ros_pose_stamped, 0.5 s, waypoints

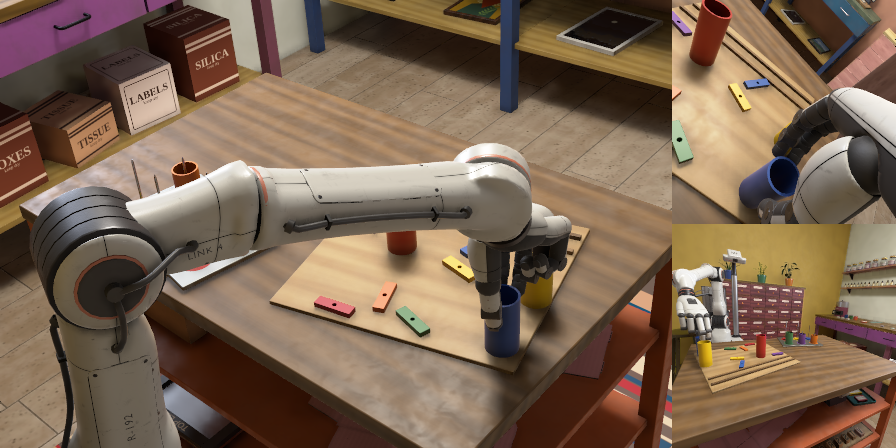R 554 -170 92, 0 0 -100, 98 19 0, 53, tips 21 29 176, 34 104 178, 9 104 178, -14 57 94, -30 55 85. Base. Camera -312 -599 902, 64 51 -57, 57 -82 -10
pose: {position: {x: 0.5537, y: -0.1705, z: 0.0920}, orientation: {x: -0.635, y: -0.773, z: 0.002, w: 0.001}}
gripper: {position: 0.0535}
thumb: {thumb_x: 0.0215, thumb_y: 0.0291, thumb_z: 0.1764}
index: {index_x: 0.0339, index_y: 0.1037, index_z: 0.1780}
middle: {middle_x: 0.0093, middle_y: 0.1041, middle_z: 0.1783}
ring: {ring_x: -0.0144, ring_y: 0.0575, ring_z: 0.0937}
little: {little_x: -0.0304, little_y: 0.0551, little_z: 0.0845}
base: {forward: 0.0000, left: 0.0000, turn_left: 0.000}

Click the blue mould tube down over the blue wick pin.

pose: {position: {x: 0.5537, y: -0.1705, z: 0.0930}, orientation: {x: -0.636, y: -0.772, z: -0.006, w: 0.001}}
gripper: {position: 0.0374}
thumb: {thumb_x: 0.0216, thumb_y: 0.0361, thumb_z: 0.1764}
index: {index_x: 0.0339, index_y: 0.0943, index_z: 0.1780}
middle: {middle_x: 0.0093, middle_y: 0.0927, middle_z: 0.1773}
ring: {ring_x: -0.0144, ring_y: 0.0576, ring_z: 0.0939}
little: {little_x: -0.0302, little_y: 0.0556, little_z: 0.0841}
base: {forward: -0.0001, left: 0.0001, turn_left: 0.000}
